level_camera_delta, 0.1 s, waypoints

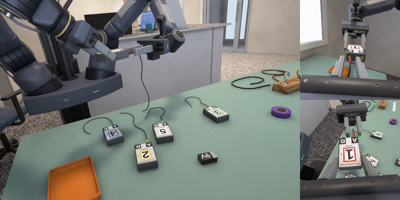R -140 84 541, 49 66 56, 75 0 -66, 54. L -62 90 604, -67 0 -75, -75 0 67, 26. Camera 362, -4 40 92, 100 9 0

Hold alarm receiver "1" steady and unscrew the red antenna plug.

R500499500500500501490 L500500500501500500487
